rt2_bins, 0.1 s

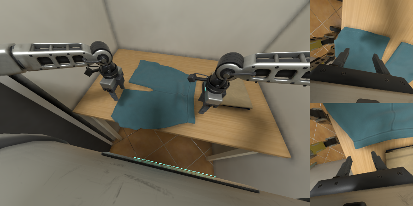R 391 -143 143, 0 0 -100, 100 -1 0, 58. L 393 258 130, -1 0 -100, 100 -1 -1, 70. Base. Head 12 57. Camera 106 14 543, 53 11 -84, 20 -98 0

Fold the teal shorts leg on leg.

0 128 128 128 128 128 128 120 128 128 128 128 128 128 93 124 128 128 128 128
